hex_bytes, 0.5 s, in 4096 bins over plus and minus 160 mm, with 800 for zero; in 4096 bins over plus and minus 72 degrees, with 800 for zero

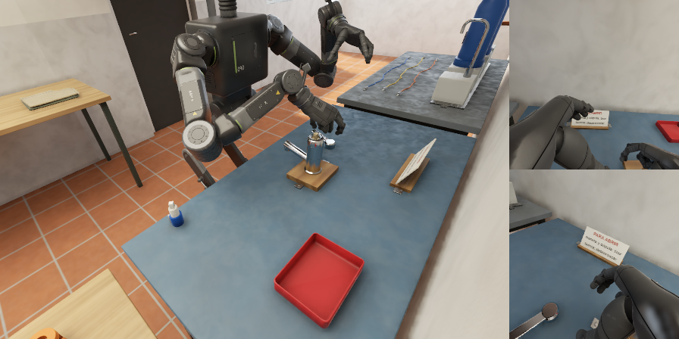R 217 418 773, 20 92 35, 87 0 -50, 66, tips 15 6 124, 24 87 126, 6 88 125, -10 40 66, -21 39 59. L 299 224 896, -29 67 -68, -87 11 48, 96, tips 15 12 123, 21 -106 124, 4 -106 125, -13 -107 122, -28 -104 102. Base. Camera 546, -4 60 80, 100 7 0

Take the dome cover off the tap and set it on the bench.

5B07DF3617C477589D4E8800800800800800800800800800800800800800800800800800800800800800000800800800800800800800800800800800800800800800800800800
